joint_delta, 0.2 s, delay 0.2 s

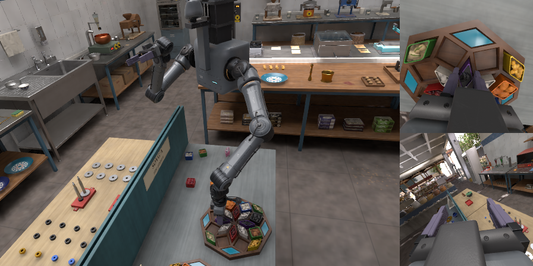R joints 56 1 -34 130 -2 -95 45, 502 -1 776, 95 30 -8, 27 -93 -26, 94. L joints 42 56 -72 65 -57 -12 41, 429 483 50, 0 -1 -100, -76 -65 0, 35. Torso joints 603. Base. Camera 954 1166 1143, -46 -70 -55, -80 59 -8

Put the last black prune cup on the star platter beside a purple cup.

R500500500500500500499500 L500529514577472478545530 B500500500
